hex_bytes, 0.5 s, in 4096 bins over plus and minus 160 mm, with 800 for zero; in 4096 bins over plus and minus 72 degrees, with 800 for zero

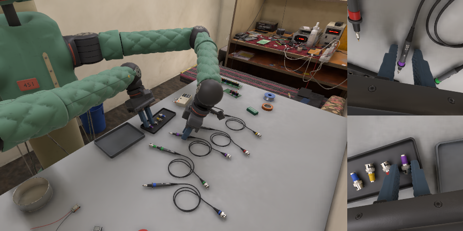R -93 538 673, 32 91 -25, -62 0 -78, 19. L 54 546 616, -34 94 7, -20 0 -98, 25. Camera 563, 1 60 80, 100 -2 0

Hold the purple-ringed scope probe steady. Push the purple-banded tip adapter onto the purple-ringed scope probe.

8027FD81E7FD7FC7FFFED7FF8028007FF80A800FFF
